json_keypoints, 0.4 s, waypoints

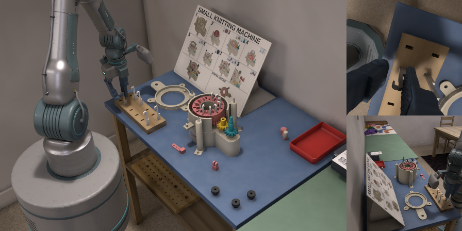R 368 242 78, 1 0 -100, 100 -2 1, 23. Base. Camera -309 -1098 1160, 43 64 -63, 79 -61 -8
{"arm": {"points": [366.5, 242.1, 198.0, 346.3, 242.5, 77.8, 388.9, 241.8, 78.2]}, "base": [0.0, 0.0, 0.000]}

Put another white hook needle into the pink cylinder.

{"arm": {"points": [366.7, 242.2, 197.7, 356.7, 242.4, 77.6, 378.7, 242.0, 77.8]}, "base": [0.0, -0.1, 0.000]}
